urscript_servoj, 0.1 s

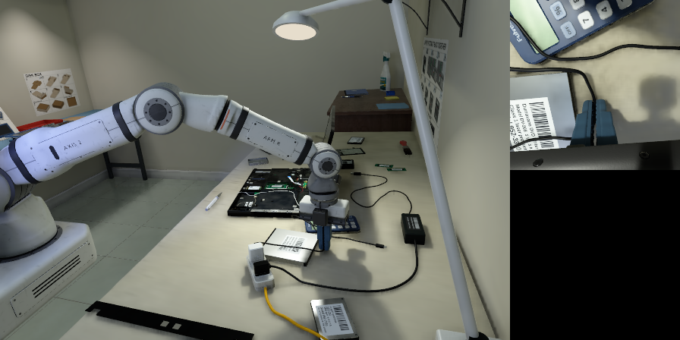R joints 70 67 53 0 60 -61, 312 -675 18, 0 1 -100, -14 -99 -1, 3. Torso joints 454. Base. Camera -424 -766 505, 88 31 -35, 30 -95 -9
servoj([1.2146, 1.1694, 0.9314, 0.0033, 1.0450, -1.0717])
rq_move(248)
set_torso([0.454])
set_base([0.000, 0.000, 0.0000])

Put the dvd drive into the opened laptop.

servoj([1.2154, 1.1734, 0.9298, 0.0032, 1.0410, -1.0721])
rq_move(242)
set_base([0.000, 0.000, -0.0001])
